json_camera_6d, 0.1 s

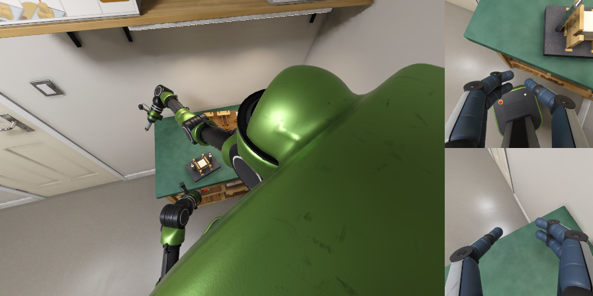R -445 -143 904, -58 37 73, 14 -84 53, 54, tips 0 -36 145, 12 35 147, -12 35 147. L -164 239 740, -28 17 94, 84 -43 33, 18, tips 0 18 145, 12 -17 146, -12 -17 147. Base. Head -54 57. Camera 1681, 0 -54 -84
{"right": {"position": [-0.445, -0.143, 0.904], "rotation": [-0.803, -0.411, -0.432, 0.141, -0.835, 0.531], "gripper": 0.054, "thumb": [0.000, -0.036, 0.145], "index": [0.012, 0.035, 0.147], "middle": [-0.012, 0.035, 0.147]}, "left": {"position": [-0.164, 0.239, 0.740], "rotation": [-0.457, -0.889, 0.022, 0.844, -0.426, 0.327], "gripper": 0.018, "thumb": [0.000, 0.018, 0.145], "index": [0.012, -0.017, 0.146], "middle": [-0.012, -0.017, 0.147]}, "base": [0.000, 0.000, 0.000], "head": [-0.936, 1.003]}

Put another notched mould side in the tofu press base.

{"right": {"position": [-0.441, -0.144, 0.904], "rotation": [-0.801, -0.413, -0.433, 0.142, -0.835, 0.532], "gripper": 0.054, "thumb": [0.000, -0.036, 0.145], "index": [0.012, 0.035, 0.147], "middle": [-0.012, 0.036, 0.147]}, "left": {"position": [-0.161, 0.238, 0.740], "rotation": [-0.456, -0.890, 0.022, 0.844, -0.424, 0.329], "gripper": 0.018, "thumb": [0.000, 0.018, 0.145], "index": [0.012, -0.017, 0.146], "middle": [-0.012, -0.018, 0.147]}, "base": [0.000, 0.000, 0.000], "head": [-0.936, 1.003]}
